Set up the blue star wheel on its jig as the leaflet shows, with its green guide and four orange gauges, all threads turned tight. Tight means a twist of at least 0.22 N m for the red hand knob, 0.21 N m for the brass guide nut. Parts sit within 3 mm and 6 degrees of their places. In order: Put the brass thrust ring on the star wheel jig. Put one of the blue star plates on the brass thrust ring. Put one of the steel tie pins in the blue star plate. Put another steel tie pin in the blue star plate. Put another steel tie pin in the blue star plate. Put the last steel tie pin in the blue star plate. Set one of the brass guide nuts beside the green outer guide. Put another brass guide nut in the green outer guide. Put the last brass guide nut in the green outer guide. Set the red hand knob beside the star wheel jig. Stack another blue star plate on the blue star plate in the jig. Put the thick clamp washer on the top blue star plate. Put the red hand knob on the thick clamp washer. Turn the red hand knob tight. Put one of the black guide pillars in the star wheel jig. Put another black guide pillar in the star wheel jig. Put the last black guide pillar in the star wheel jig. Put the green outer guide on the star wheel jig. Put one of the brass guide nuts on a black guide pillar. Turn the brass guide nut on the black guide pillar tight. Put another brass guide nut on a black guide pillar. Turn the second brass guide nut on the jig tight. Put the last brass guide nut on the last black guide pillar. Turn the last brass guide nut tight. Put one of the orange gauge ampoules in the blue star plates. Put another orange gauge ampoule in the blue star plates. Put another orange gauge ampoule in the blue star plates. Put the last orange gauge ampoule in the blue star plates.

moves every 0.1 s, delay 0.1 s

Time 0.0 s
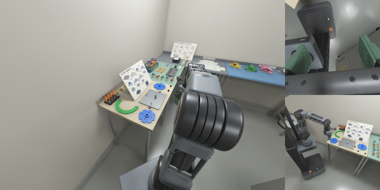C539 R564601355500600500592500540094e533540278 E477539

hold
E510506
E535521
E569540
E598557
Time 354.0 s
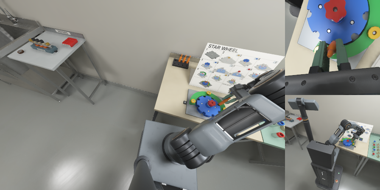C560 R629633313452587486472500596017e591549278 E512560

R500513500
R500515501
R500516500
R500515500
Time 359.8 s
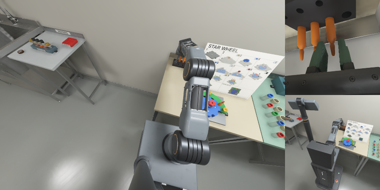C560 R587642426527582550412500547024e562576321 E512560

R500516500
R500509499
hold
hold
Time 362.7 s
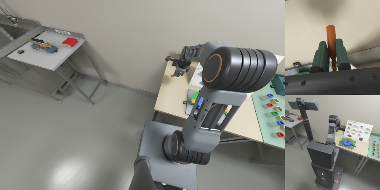C560 R565633363495599512546492588017e556539286 E512560

R513497461486538511500
R518498463485538509500
R522498465484537508500
R526498467483537507500
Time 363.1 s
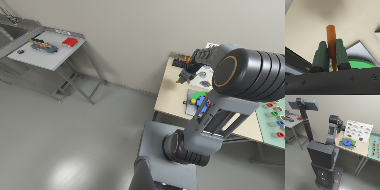C560 R571632349485599499582513556017e558538281 E512560

R531498469482537505500
R535499473481536504500
R540499475480535503500
R545499477479534501500
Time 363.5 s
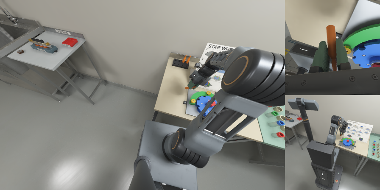C560 R586631335472594482596528494017e567539281 E512560

R549499479478534499500
R553500482477532498500
R554502485478529498500
R551503489481525497500
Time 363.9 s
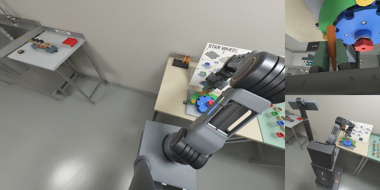C560 R608631328461587468581516444017e580546286 E512560

R545503492484521497500
R531504495488514497500
R519505498493508498500
R508503500497503499500
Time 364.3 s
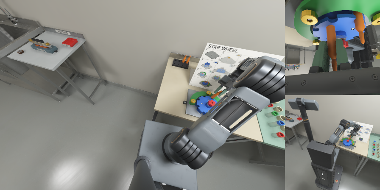C560 R621632325456582462567502426017e589553290 E512560

R502501500
R500500500
hold
R500501500
R500504500
R499509500
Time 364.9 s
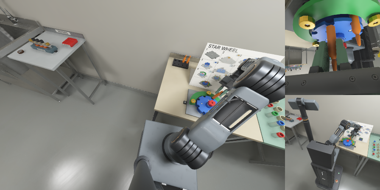C560 R623633325456582462566500425017e591555291 E512560

R499513500
R500515501
R500515500
R500515500
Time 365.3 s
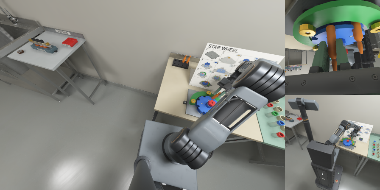C560 R623638325456582462566500425017e592557292 E512560

R500514500
R500512500
R500507500
hold
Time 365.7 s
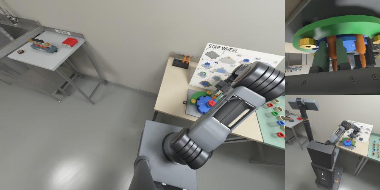C560 R623644325456582462566500425017e593559293 E512560

hold
R500500500500500500510
hold
hold
hold
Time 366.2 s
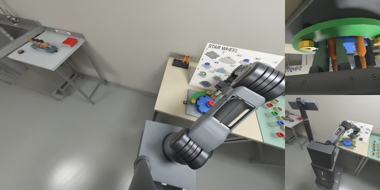C560 R623644325456582462566501425023e594559293 E512560

hold
hold
hold
hold
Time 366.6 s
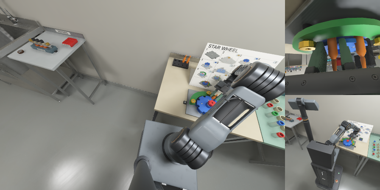C560 R623644325456582462566501425027e593559293 E512560

R500493500
R500485500500500500497
R500471500
R497460502501500500500
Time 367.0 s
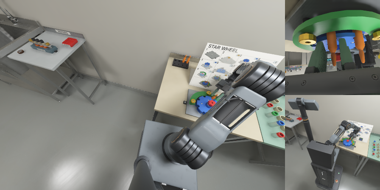C560 R623640325456582462566501425027e593558292 E512560

R482461509504499498500
R466469517508497496500
R456478525510496494500
R455483529512496494500
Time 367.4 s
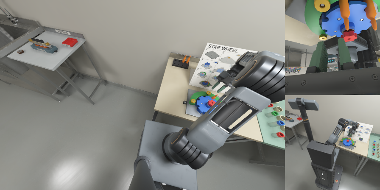C560 R611624332462587469569504428024e581547287 E512560

R457487534513495493500
R460489538513495493500
R463490544514495492500
R468491547515494491500
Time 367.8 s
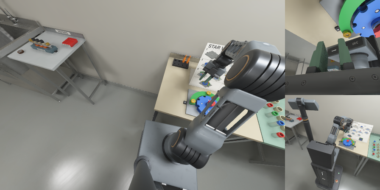C560 R594619347474595484575509434024e569542285 E512560

R473493551515494491500
R479495554515494490500
R487496558515494490500
R493497559514494490500
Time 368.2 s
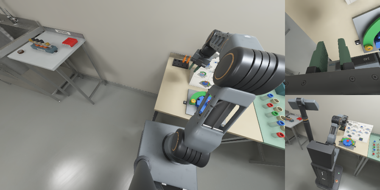C560 R584616370489599504582511444024e564543291 E512560

R499500560513494490500
R504503560513494489500
R510505560513495489500
R515506558512495490500
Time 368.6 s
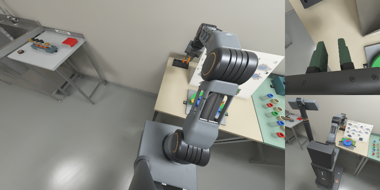C560 R584616392501598519587508452024e564550300 E512560

R519510556510495490500
R521514554509496490500
R520520547508497492500
R519524538507497493500
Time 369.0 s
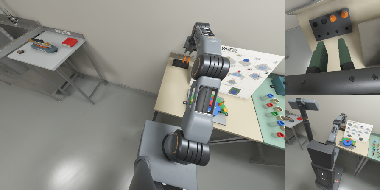C560 R591621415512594533591503459024e566566314 E512560

R514523524505498496500
R508519512
R504510504501500499500
hold
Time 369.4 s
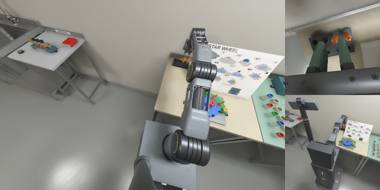C560 R595629424516591538592500461024e568581322 E512560

R501501500
hold
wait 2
R501506500
R501513500
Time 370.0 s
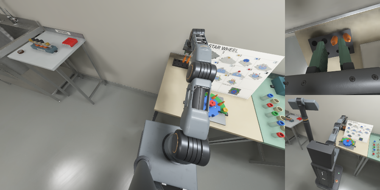C560 R596629424516591539592500461024e568581322 E512560

R500520500
R500522501
R500524500
R500524500
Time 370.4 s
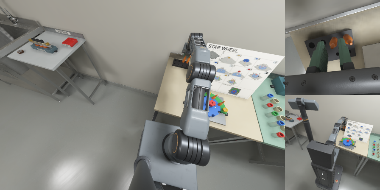C560 R596638424516591538592500461024e568583323 E512560

R500521500
R500516500
R500508500
hold
